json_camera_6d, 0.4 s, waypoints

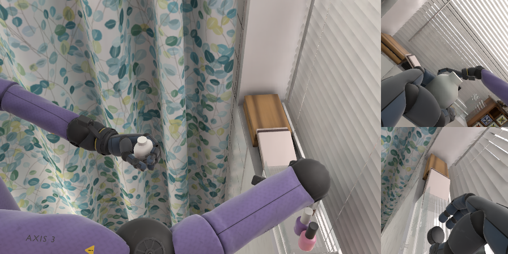R 215 143 792, 1 71 70, 39 -65 65, 37, tips 16 14 105, 26 66 106, 7 66 106. L -91 78 785, 46 63 -63, -89 33 -31, 2, tips 17 -28 103, 26 -45 104, 7 -45 104. Camera 752, 0 -71 -71
{"right": {"position": [0.215, 0.143, 0.792], "rotation": [-0.921, -0.270, 0.280, 0.389, -0.651, 0.652], "gripper": 0.037, "thumb": [0.016, 0.014, 0.105], "index": [0.026, 0.066, 0.106], "middle": [0.007, 0.066, 0.106]}, "left": {"position": [-0.091, 0.078, 0.785], "rotation": [-0.014, -0.700, -0.714, -0.890, 0.334, -0.311], "gripper": 0.002, "thumb": [0.017, -0.028, 0.103], "index": [0.026, -0.045, 0.104], "middle": [0.007, -0.045, 0.104]}}

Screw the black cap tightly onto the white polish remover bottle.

{"right": {"position": [0.215, 0.149, 0.798], "rotation": [-0.922, -0.270, 0.279, 0.388, -0.651, 0.652], "gripper": 0.036, "thumb": [0.016, 0.014, 0.105], "index": [0.026, 0.066, 0.106], "middle": [0.007, 0.066, 0.106]}, "left": {"position": [-0.091, 0.078, 0.785], "rotation": [-0.013, -0.700, -0.714, -0.890, 0.334, -0.311], "gripper": 0.000, "thumb": [0.020, -0.057, 0.090], "index": [0.026, -0.032, 0.097], "middle": [0.007, -0.041, 0.103]}}
